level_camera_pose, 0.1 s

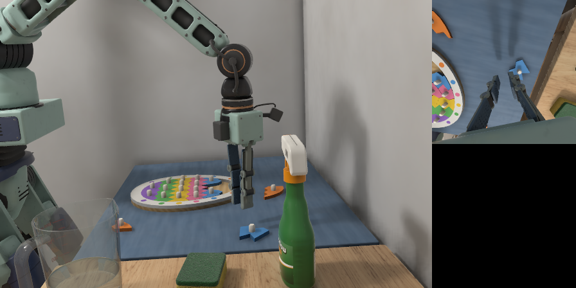R 35 303 867, 0 100 1, 47 1 -88, 25. Base. Camera 373, -1 21 98, 100 6 0
R509576467500600501547501412025 B500500500

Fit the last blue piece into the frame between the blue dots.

R512578457501600500543500410025
